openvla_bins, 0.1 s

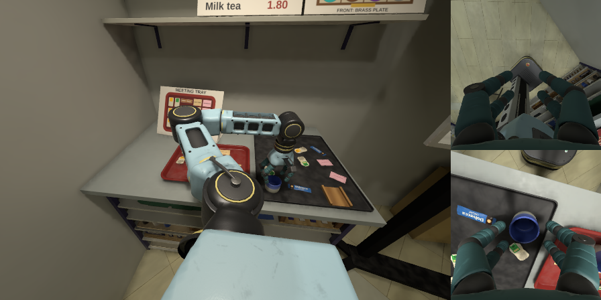R 193 103 586, 0 80 60, -99 7 -10, 61, tips 19 -39 131, 19 39 131, -19 39 131, -19 -38 131. L -247 404 -132, 0 80 60, -63 -47 63, 40, tips 19 28 131, 19 -28 131, -19 -28 131, -19 28 131. Base. Head -83 37. Camera 1314, 0 -80 -60

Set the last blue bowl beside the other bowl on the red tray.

129 133 133 128 128 128 141 128 128 128 128 128 128 128 128 128 128 128 128 128 128 128 128 128 128 91 128 128 128 128 128 128 128 128 128 128 128 128 128 128 128 128 128
